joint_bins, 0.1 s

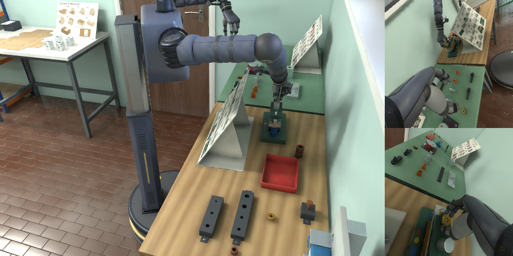R joints 103 34 -132 101 73 -19 30, 540 -93 934, 0 0 -100, 64 77 0, 27, tips 15 25 125, 24 67 125, 6 67 125, -10 40 64, -22 39 57. L joints 103 90 -98 103 123 -75 -60, 417 398 1094, 0 0 -100, -33 94 0, 57, tips 15 -11 124, 24 -82 125, 6 -83 126, -10 -40 66, -21 -40 59. Torso joints 760. Base. Camera -6 -1329 1672, 9 82 -56, 99 -13 -4

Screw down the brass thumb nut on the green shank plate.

128 128 128 128 128 128 128 61 128 128 128 128 128 128 128 128 128 128 128 128 128 128 128 128 128 128 128 128 128 128 150 128 128 128 128 128 128 128 128 128 128 128 128 128 128 128 128 128 128 128
